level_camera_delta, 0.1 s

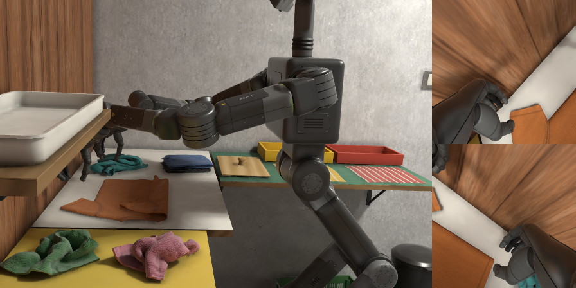R -357 387 1548, 0 100 0, -100 0 -10, 33, tips 15 23 124, 21 71 125, 4 70 125, -13 70 122, -28 73 109. L -399 387 1290, 0 100 0, 99 0 -17, 32, tips 15 -23 124, 21 -70 125, 4 -70 125, -12 -71 122, -28 -73 109. Base. Camera 1283, 1 20 98, 100 -5 0

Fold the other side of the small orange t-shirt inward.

R503525502500500500501t500499500i500500500m500500500r500500500l500500500 L501525501500508500501t500500500i500500500m500500499r500501501l500500500 B500500500
